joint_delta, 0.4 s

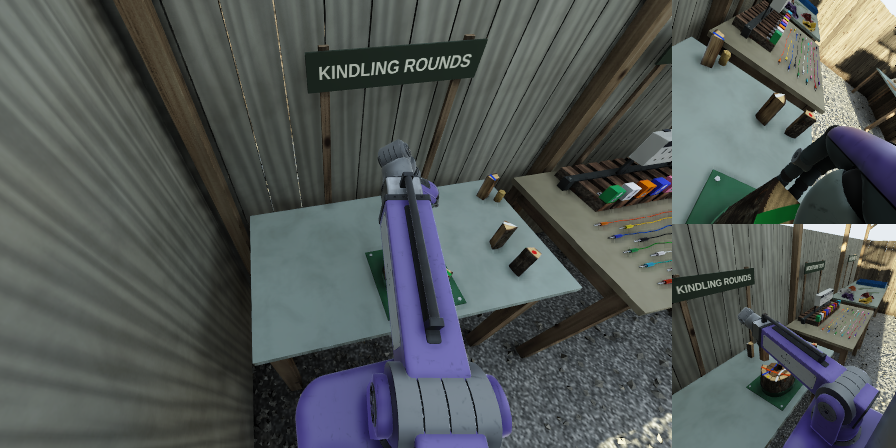R joints 12 97 39 -37 -97 87, 543 -219 263, 0 1 -100, -23 -97 -1, 36, tips 16 17 122, 22 69 123, 5 66 123, -8 29 64, -17 31 56. Torso joints 699. Base. Head -12 50. Camera 31 154 874, 63 -13 -77, -21 -98 0

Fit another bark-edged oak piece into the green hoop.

R550497518499433598485t502538486i499478494m500482492r500500499l501500502
